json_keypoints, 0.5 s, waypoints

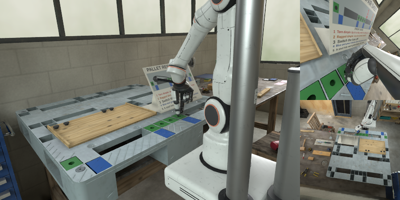R 460 -219 1014, 0 0 -100, 51 -86 0, 21, tips 21 44 176, 33 88 178, 8 86 178, -15 61 80, -31 60 72. Base. Camera -249 589 1396, 73 -62 -28, -66 -75 -6
{"arm": {"points": [459.7, -218.6, 1134.1, 449.8, -200.8, 1014.0, 470.8, -236.3, 1014.1], "thumb": [21.2, 44.1, 176.3], "index": [33.4, 87.7, 177.7], "middle": [8.3, 85.6, 178.1], "ring": [-14.7, 61.1, 79.5], "little": [-31.4, 59.7, 72.4]}, "base": [0.0, 0.0, 0.000]}

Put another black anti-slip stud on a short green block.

{"arm": {"points": [458.8, -218.2, 1122.2, 452.6, -206.7, 1002.2, 466.1, -229.7, 1002.3], "thumb": [21.2, 52.1, 174.3], "index": [32.5, 81.9, 176.2], "middle": [8.2, 81.6, 176.1], "ring": [-15.0, 61.6, 79.1], "little": [-30.7, 59.6, 72.4]}, "base": [0.1, -0.1, 0.000]}
